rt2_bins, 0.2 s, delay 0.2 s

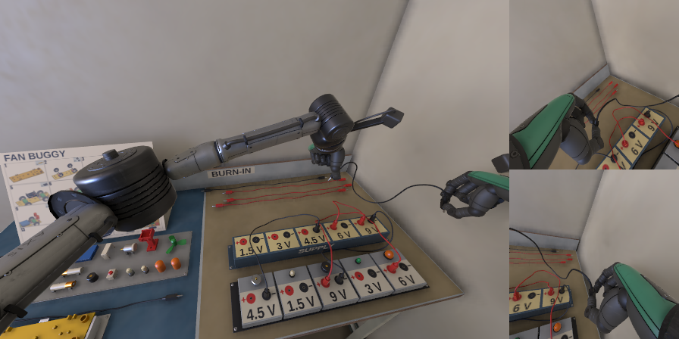R 414 -427 230, 22 18 -96, 89 -44 12, 1, tips 20 35 107, 18 56 108, 7 46 63, -10 43 56, -22 42 50. L 519 -214 237, -10 -25 -96, -98 19 5, 2, tips 19 -34 107, 19 -56 108, 7 -45 62, -10 -43 56, -22 -42 51. Base. Head 0 31. Camera 133 0 540, 80 0 -59, 0 -100 0

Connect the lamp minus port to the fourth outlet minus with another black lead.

0 120 133 94 152 124 119 255 128 127 128 128 128 128 128 128 128 128 128 128 128 128 128 124 111 99 103 130 124 255 128 128 128 128 129 127 128 128 128 128 128 128 128 128 128 128 128 128 128 128
